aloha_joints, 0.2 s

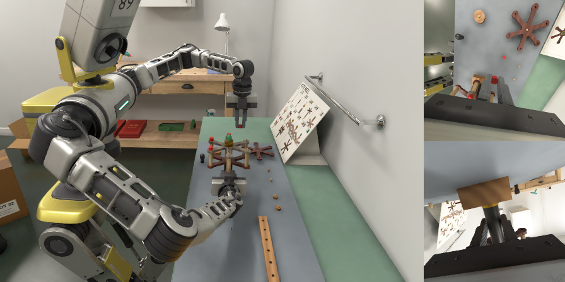R joints 59 24 -98 82 1 27 -124, 411 116 844, 0 99 -14, -100 0 0, 29. L joints 109 52 -106 99 101 -87 -45, 458 254 979, 0 0 -100, 100 0 0, 14. Torso joints 386. Base. Camera 383 -717 1386, -3 90 -44, 100 4 0
[1.898, 0.902, -1.852, 1.723, 1.765, -1.522, -0.782, 0.13, 1.032, 0.413, -1.709, 1.437, 0.013, 0.470, -2.171, 0.26, 0.386, 0.000, 0.000, 0.000]

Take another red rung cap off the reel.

[1.836, 0.940, -1.900, 1.735, 1.704, -1.440, -0.809, 0.00, 1.031, 0.412, -1.708, 1.435, 0.013, 0.471, -2.172, 0.00, 0.386, 0.000, 0.000, 0.000]
